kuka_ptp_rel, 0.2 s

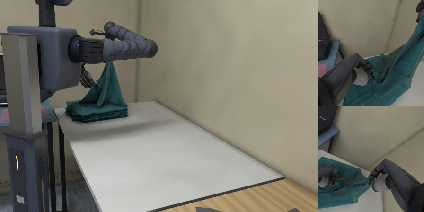R joints 90 26 -73 103 65 -75 39, 556 7 379, 10 1 -99, 80 59 9, 0, tips 13 44 122, 16 59 126, 3 58 126, -13 51 121, -28 53 109. L joints 14 6 -36 127 -23 -98 90, 498 70 215, 46 -40 -79, -65 -76 0, 0, tips 15 -47 120, 21 -58 125, 4 -55 123, -13 -52 122, -28 -54 109. Torso joints 773. Base. Camera -1016 -1005 603, 89 37 -27, 40 -92 5

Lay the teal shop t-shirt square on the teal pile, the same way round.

R: PTP_REL {A1 0.04, A2 -0.35, A3 -0.04, A4 -0.49, A5 -0.07, A6 0.07, A7 -0.14}
R: GRIP(0.4)
L: PTP_REL {A1 2.51, A2 -0.88, A3 1.04, A4 -0.61, A5 1.50, A6 -0.65, A7 -1.20}
